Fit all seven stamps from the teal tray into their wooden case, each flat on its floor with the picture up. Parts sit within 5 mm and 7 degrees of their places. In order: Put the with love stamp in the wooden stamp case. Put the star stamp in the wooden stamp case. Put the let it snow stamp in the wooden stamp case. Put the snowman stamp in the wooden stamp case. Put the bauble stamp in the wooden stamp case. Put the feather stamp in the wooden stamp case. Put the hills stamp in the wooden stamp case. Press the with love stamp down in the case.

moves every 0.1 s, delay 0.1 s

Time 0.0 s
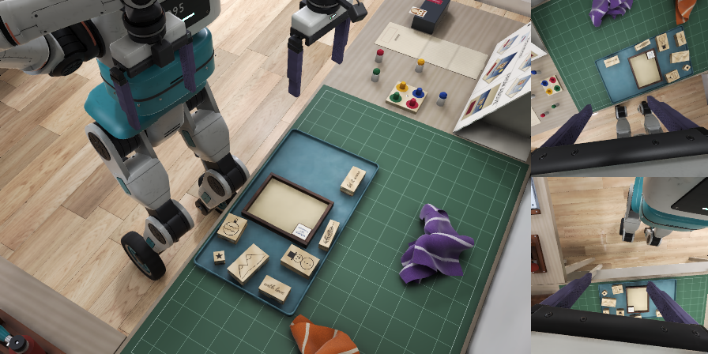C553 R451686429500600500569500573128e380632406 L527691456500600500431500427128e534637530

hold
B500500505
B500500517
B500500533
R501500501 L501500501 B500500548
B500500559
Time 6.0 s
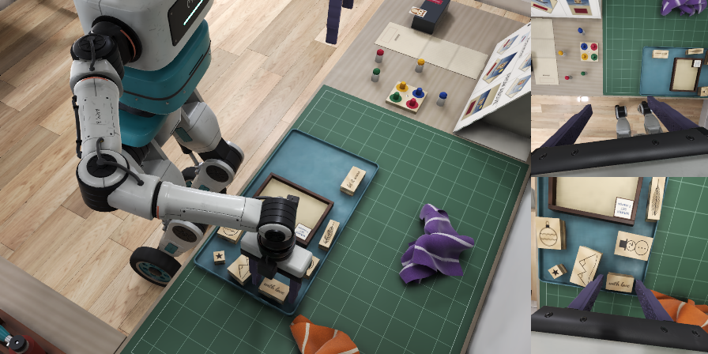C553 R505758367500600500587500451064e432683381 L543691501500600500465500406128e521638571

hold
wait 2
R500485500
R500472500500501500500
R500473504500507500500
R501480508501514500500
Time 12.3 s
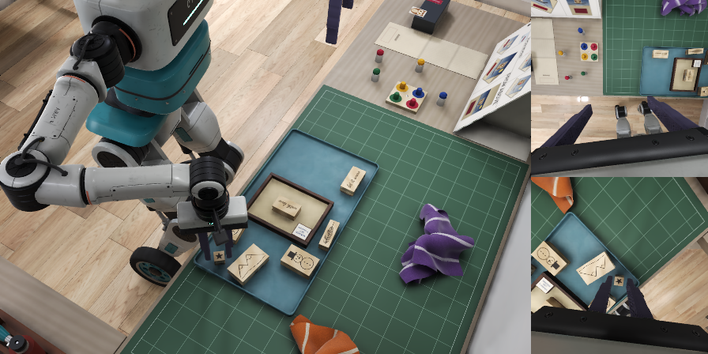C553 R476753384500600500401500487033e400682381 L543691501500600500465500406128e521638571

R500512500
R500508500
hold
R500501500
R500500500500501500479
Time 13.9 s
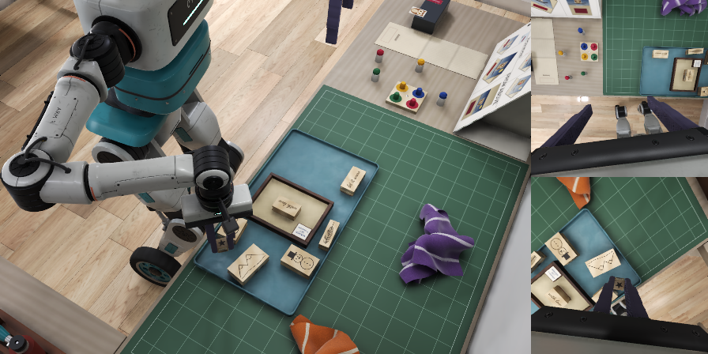C553 R479746387501600500404500472023e403681380 L543691501500600500465500406128e521638571

R524496519500465500500
R525499522501461500500
R527499523500457499500
R530498524500454499500
R531499525500453500500e537495504
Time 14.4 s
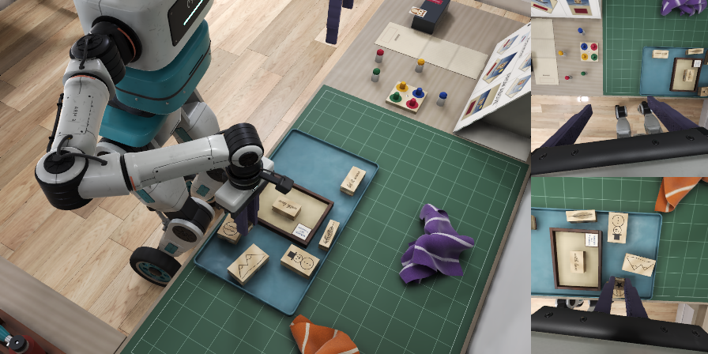C553 R492745398500600500448500414022e418679380 L543691501500600500465500406128e521638571

R531500526500452500500e537494506
R530500526500452499500e536496508
R529501525501454499500e533498509
R528502523501456500500
R527503522500458500500
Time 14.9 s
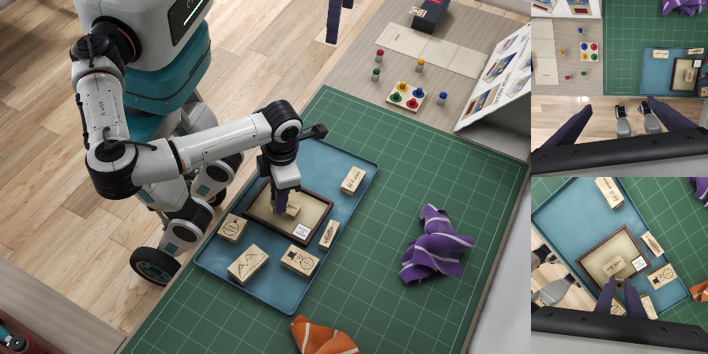C553 R509745412500600500535500406022e438676383 L543692501500600500465500406128e521638571

R524503520500463499500
R521504517500468499500
R516506513500474499500
R512508510500481500500
R506506505500490500500
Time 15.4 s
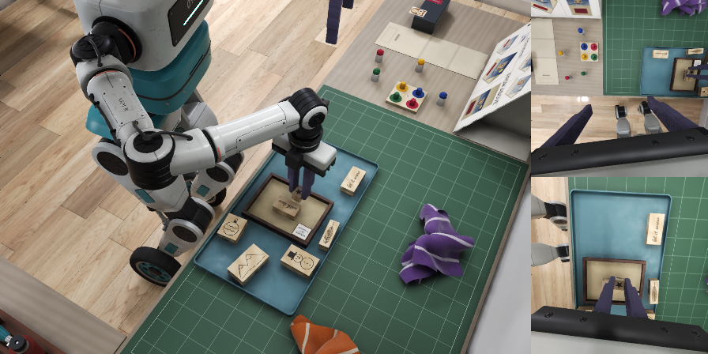C553 R521748422500600500583500444022e452678389 L543691501500600500465500406128e521638571

hold
R500500500
hold
R500501500
R500508500
R499514500
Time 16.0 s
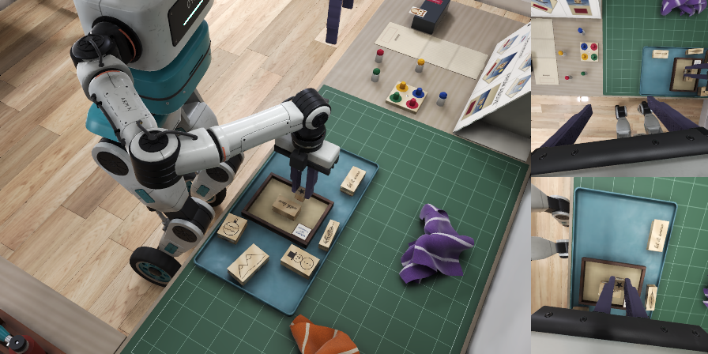C553 R522749423500600500586500448022e454678390 L543691501500600500465500406128e521638571

R499513499
R499508498
R499508499
R499510500500500500510
R500507500500500500508
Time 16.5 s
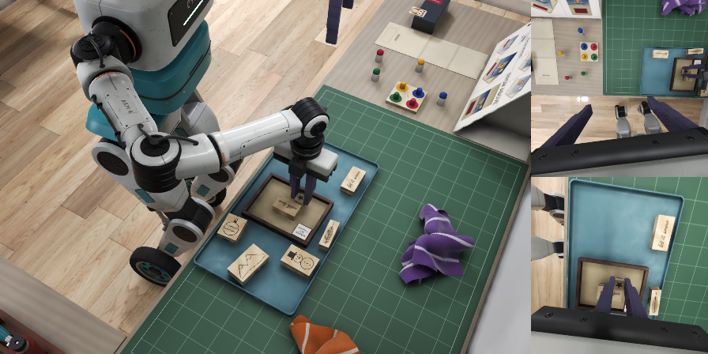C553 R521755422500600500586500448022e454681390 L543691501500600500465500406128e521638571

hold
hold
hold
hold
hold
hold
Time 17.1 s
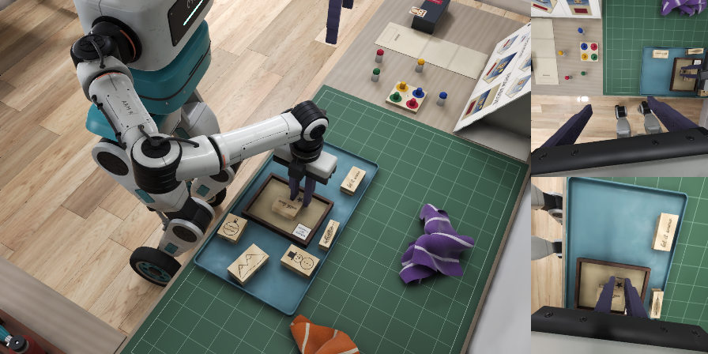C553 R521756422500600500586500448029e454682390 L543691501500600500465500406128e521638571

hold
hold
R500489500
R501479500500502500540
R506479503500509500540
R512486506500517500540
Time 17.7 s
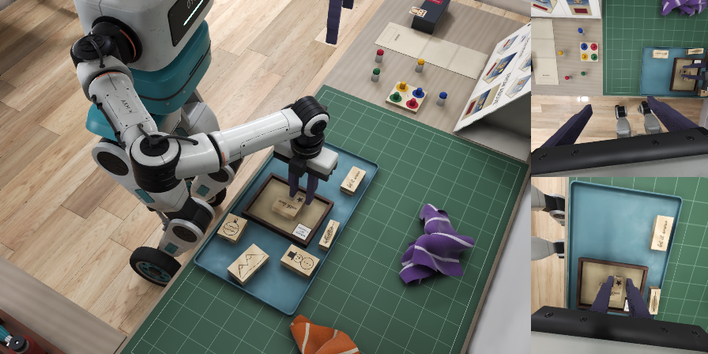C553 R521752422500600500585500447030e454680390 L543691501500600500465500406128e521638571

R520491510500526500540e518493512
R525495512500534500538e523495516
R528498514500540500500e526496520
R530499515500543500500
R532499515500544499500
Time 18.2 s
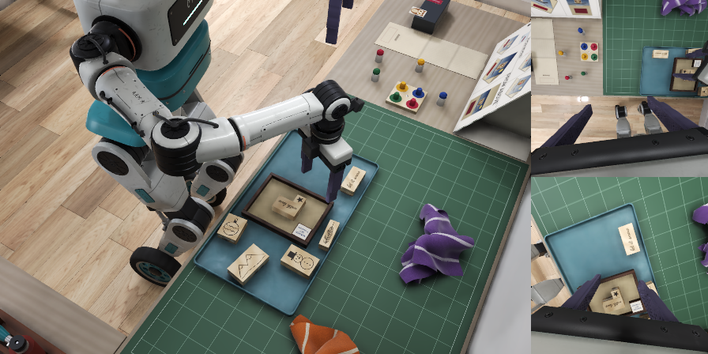C553 R533747428499600500545501411086e464677397 L543692501500600500465500406128e521638571

R532501515500544499500
R529503514499542500500
R526504512499537500500
R521507510500530499500
R516509507500522499500
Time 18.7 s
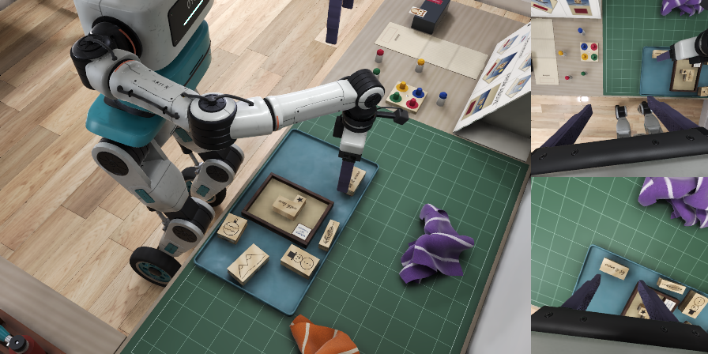C553 R549748436499600500467500405086e478678413 L543691501500600500465500406128e520638571

R508506503499512499500
R503502501
hold
hold
R500508501
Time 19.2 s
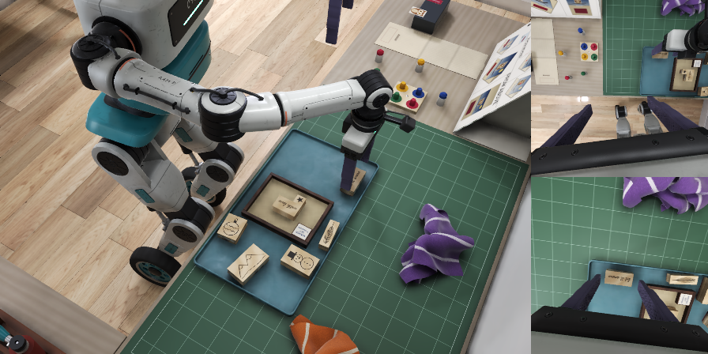C553 R553750437500600500448500415086e481679417 L543691501500600500465500406128e521638571

R501516501501499500500
R500517501
R500513500
R500507500
R500504500
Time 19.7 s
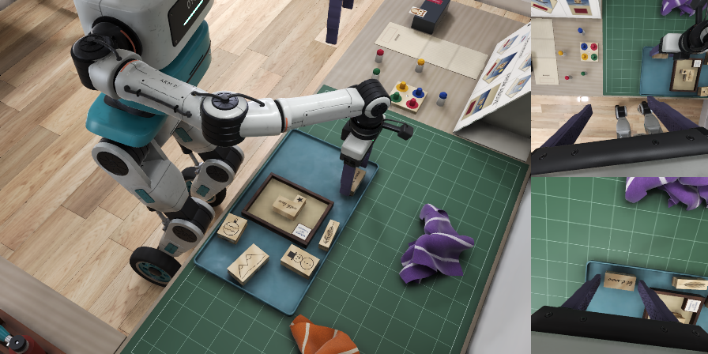C553 R554757438500600500449500414086e481683417 L543691501500600500465500406128e521638571

hold
hold
R500500500499500500470
hold
hold
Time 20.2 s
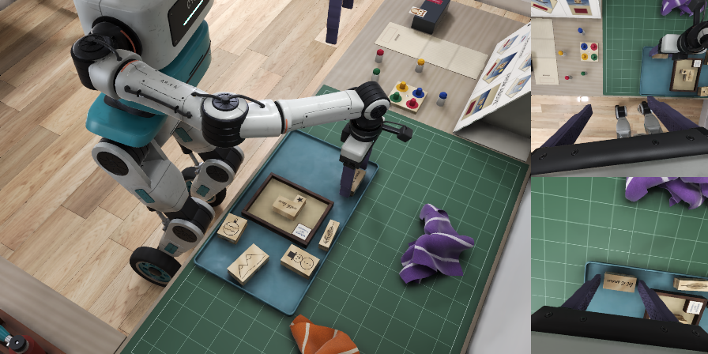C553 R554758438500600500449500414086e482683418 L543691501500600500465500406128e521638571

hold
hold
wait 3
R500485500
R498472499501498500500
R491471494500491500500
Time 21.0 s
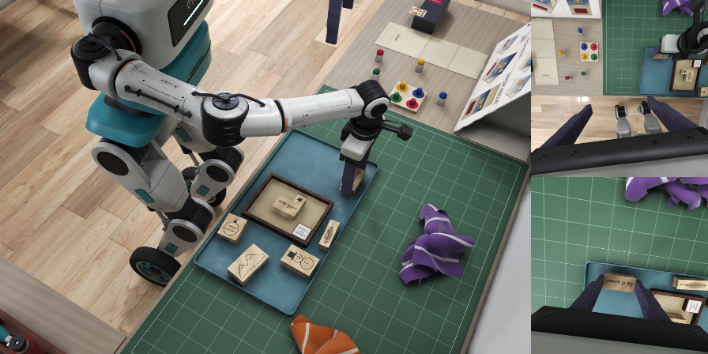C553 R554756438500600500449500414070e482682418 L543691501500600500465500406128e521638571

R483478489500483500500
R474486482500474500500
R465493477500466501500
R460497474501460501500
R457499472501457501500
